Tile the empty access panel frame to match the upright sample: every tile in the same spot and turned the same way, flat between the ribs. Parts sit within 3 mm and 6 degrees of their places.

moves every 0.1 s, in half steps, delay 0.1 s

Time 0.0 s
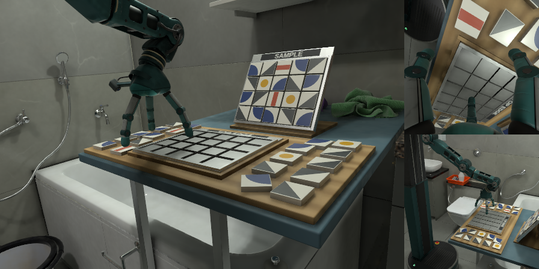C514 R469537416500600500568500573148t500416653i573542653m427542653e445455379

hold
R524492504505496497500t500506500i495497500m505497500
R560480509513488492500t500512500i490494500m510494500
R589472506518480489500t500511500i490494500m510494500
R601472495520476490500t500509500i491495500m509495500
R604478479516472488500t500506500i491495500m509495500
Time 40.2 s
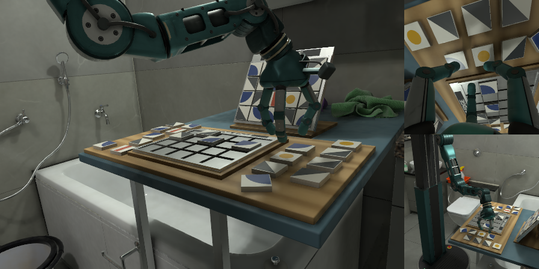C514 R546536390501600502400501499053t500465652i531518652m470517652e470481362

R588506470503530497500
R566512477503522499500
R540512488501514498500
R516506495
R503502499
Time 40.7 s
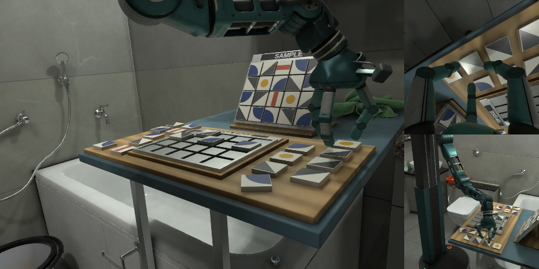C514 R564539384502600503402501520053t500465652i531518652m470517652e484471364

hold
hold
R499512502
R499526502
R500528500
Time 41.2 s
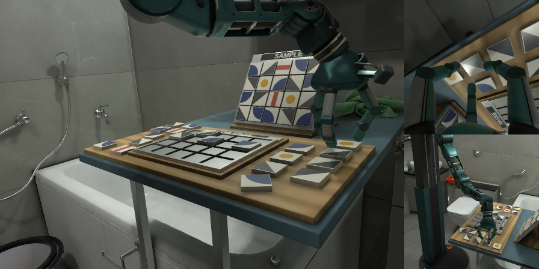C514 R564540384503600503402502520053t500465652i531518652m470517652e484470364

R500522500t500502500i498499500m502499500
R500512500t500504500i496498500m504498500
R500506500
Rt500504500i496498500m504498500
Rt500504500i501500500m504498500
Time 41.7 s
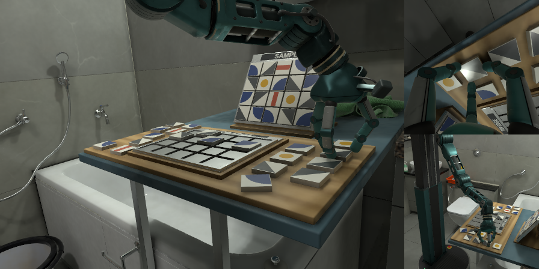C514 R564545384503600503402502520047t500469652i528516652m473516652e485469365

Rt500504500m504497500
Rt500504500m501500500
Rt500501500i497498500m503498499
R500502500t500504498i493496498m508496497
R500500500t500505498i492495498m509495497
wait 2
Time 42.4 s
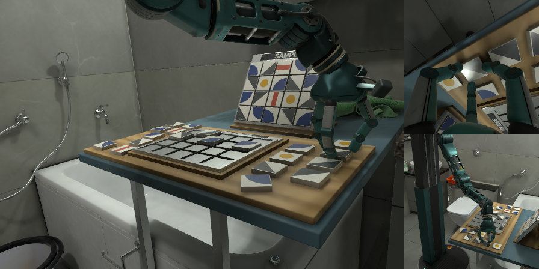C514 R564544384503600503402502520043t500471652i526515652m474515653e485470365

hold
R500498500
R500484500
R495468503
R467458504
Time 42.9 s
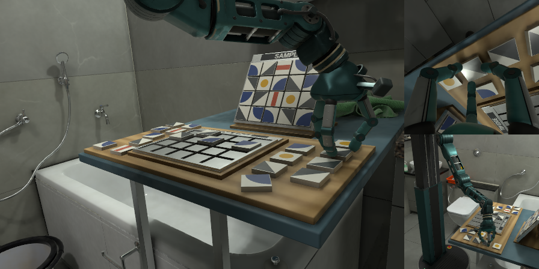C514 R564542384503600503402502520042t500471652i525515652m474515653e484471364

R432458508
R404472511
R391488513
R384500513497500503500
R384502513
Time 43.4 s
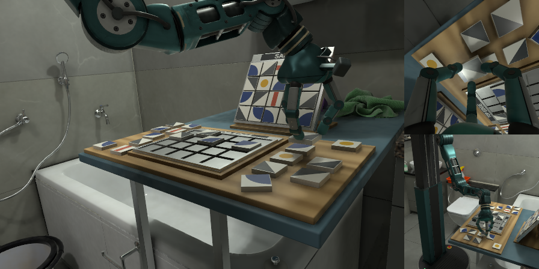C514 R543535386504600503402503520042t500471652i525515652m474515653e462485361

R386502514499498504500
R391504511
R408504510
R432506508
R465504505
